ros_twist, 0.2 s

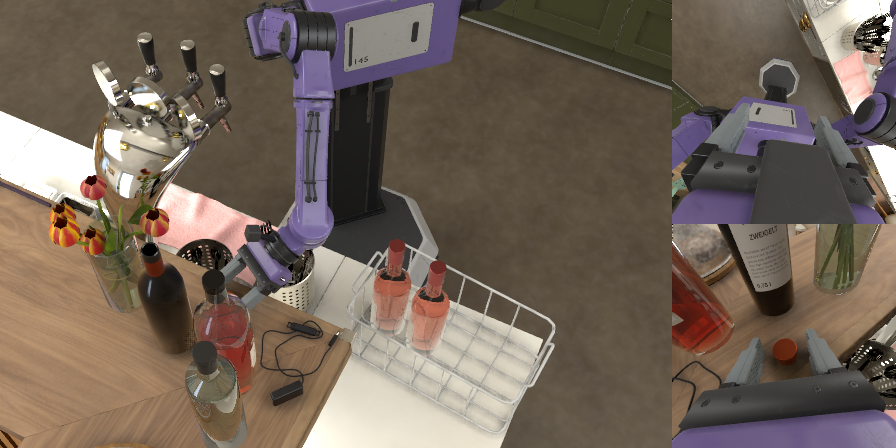R 587 -489 21, 21 -86 -47, -97 -24 0, 60. L 293 -20 390, 0 0 -100, 0 -100 0, 94. Camera 1415 -576 1486, -52 19 -83, 33 95 1

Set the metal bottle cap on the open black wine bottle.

right_twist: {linear: {x: 0.000, y: 0.000, z: 0.000}, angular: {x: 0.00, y: 0.00, z: 0.00}}
right_gripper: {position: 0.021}
left_twist: {linear: {x: 0.000, y: 0.000, z: 0.000}, angular: {x: 0.00, y: 0.00, z: 0.00}}
left_gripper: {position: 0.094}
